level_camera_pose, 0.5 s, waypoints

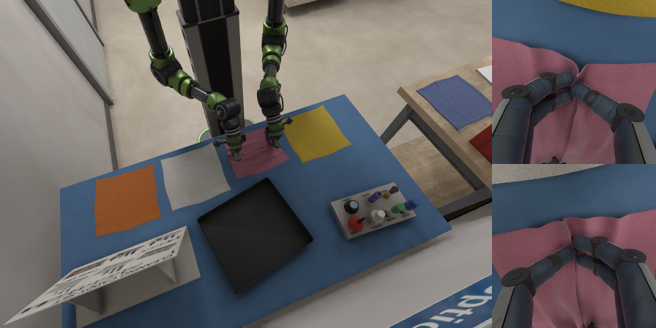R -69 903 526, -1 100 1, -27 -2 96, 0, tips 0 -7 143, 12 8 144, -12 9 145. L 95 901 584, 0 100 1, 40 1 -92, 0, tips 0 5 142, 12 -8 145, -12 -9 145. Base. Camera 1738, -2 88 47, 100 3 0
R483726382499600501473498596000t500500500i500500500m500500500 L524725396500600501540501408000t500500500i500500500m500500500 B500500500

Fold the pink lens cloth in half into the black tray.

R483724381499600501473499596000t500503499i500497500m500496499 L524724396t500498500i500503499m500503500
